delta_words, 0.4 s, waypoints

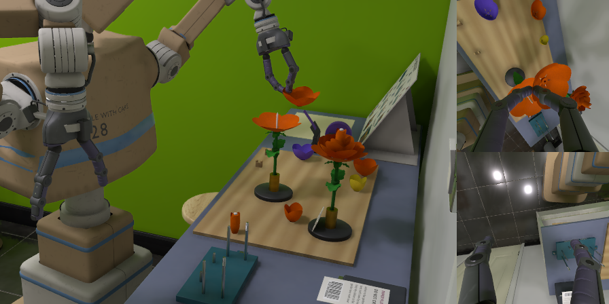R -238 416 850, 0 100 0, 50 0 87, 126, tips 0 -74 146, 0 74 147. L 159 373 1409, 34 91 -23, 72 -41 -57, 0, tips 0 7 146, 0 -7 146. Base. Camera 651, 1 36 93, 100 -4 0

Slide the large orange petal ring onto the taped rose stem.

R right 0 tipaway 0t500500500i500500500 L left 34 down 3 near 16 tipnear 1 ccw 1 tipright 1t500493497i500512495 B500500500
